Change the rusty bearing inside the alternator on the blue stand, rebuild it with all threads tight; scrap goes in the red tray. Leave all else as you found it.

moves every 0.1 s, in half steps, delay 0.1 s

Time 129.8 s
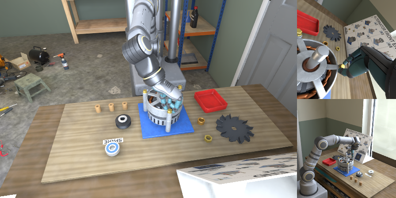C542 R514598353499600501582501443010t514523604i513553605m505538553e496542440

R499494498497638500500t499500500i500502500m500500504
R500494497496628501500m500500503
R500496497496622501500m500500502
R500496497496622501500
R500496497497626502500m500500502
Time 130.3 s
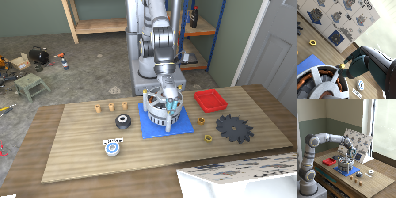C542 R514598354500600502503502400012t513522604i513557605m505536559e501536455

R499498498497634502500m500500502
R499500498498644504500
R499502498496654505500m500500502e575544419
R499504498499658506500
R502504499499628506500m500501501
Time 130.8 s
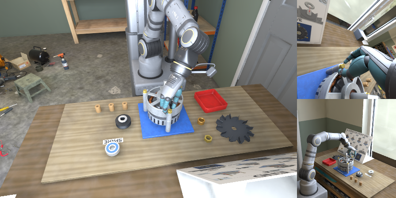C542 R514598354502600501420502440012t513522604i513557605m505536561e510539448

R503502500499580506500
hold
hold
hold
hold
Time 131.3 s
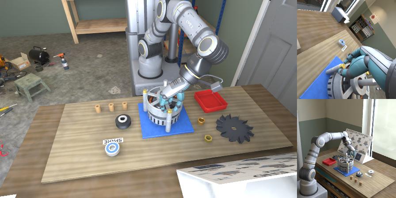C542 R514599354500600500402500482012t513522604i513557605m505537562e518547437

R497500500500514500500t499502500i500498500
R497500500502526499500t499504500i500496500
R497500500502526499500i500496500
Rt500504500i500496500
R500498500500504500500t500504500i500496500
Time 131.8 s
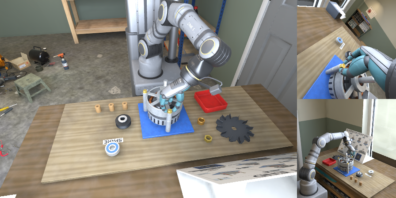C542 R514599353500600500400500493007t512525604i513553605m505537562e519549434

R500500500500494500500i500496500
R500500500500484500500t500504500i501495500
R500500500500470500500t500499500i500499500
R499500498500432500500t501504499i501494498
R499498498499390498500t501509497i502490496m500500497
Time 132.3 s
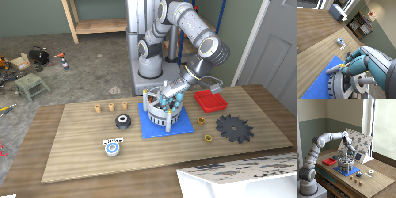C542 R514599354500600501401500484004t513527605i513551606m505537562e519548435

R499498498500358497500t501512496i502487495
R500496500499346498500i502489496
R499496498500352500500t501512496i502489496m500500497
R499496498499362498500
R500496497499372498500i502488496m500500497
